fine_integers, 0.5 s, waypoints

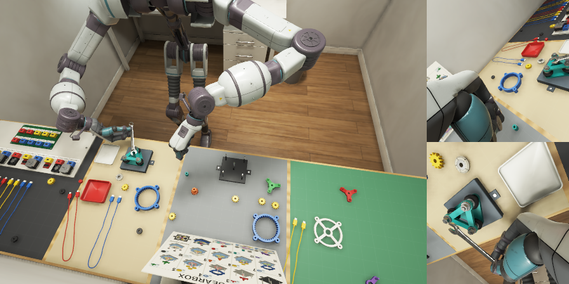R 550 -108 112, -39 92 -7, -1 -8 -100, 0, tips 22 48 153, 30 68 154, 6 65 154. L 653 206 173, 0 0 -100, -89 47 0, 0, tips 30 -54 100, 26 -60 154, 8 -54 93. Base. Camera 1069 439 984, -51 -13 -85, -18 98 -4
54959,-10756,11194,-16278,-3032,3377,0,2162,4753,15346,2977,6776,15427,591,6524,15393,65346,20574,17262,16243,-26891,-63,0,2970,-5427,9986,2581,-5966,15363,826,-5444,9314,0,0,0

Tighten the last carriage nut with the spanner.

55330,-10351,10167,-16277,-3136,3449,0,2263,5755,15046,2977,5879,15128,591,6224,15293,65304,20554,17278,16240,-26889,-49,0,3007,-5511,9963,2582,-5952,15393,824,-5446,9306,-4,4,5
